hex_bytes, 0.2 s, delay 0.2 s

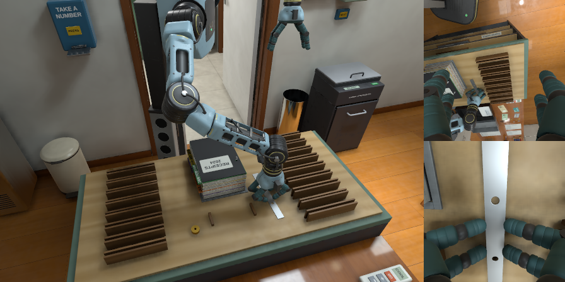R 177 763 595, 0 100 0, 95 0 31, 18, tips 19 -16 109, 19 18 109, -19 17 109, -19 -17 109. L 274 396 999, 1 97 -23, 100 0 7, 112, tips 19 66 131, 19 -66 131, -19 -66 131, -19 66 131. Base. Camera 768, -1 65 76, 100 2 0

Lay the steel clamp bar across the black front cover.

800800800800800800E868007F37E98007FB7DD8007B07DA8008037DC800800800800800800000800800800800800800800800800800800800800800800
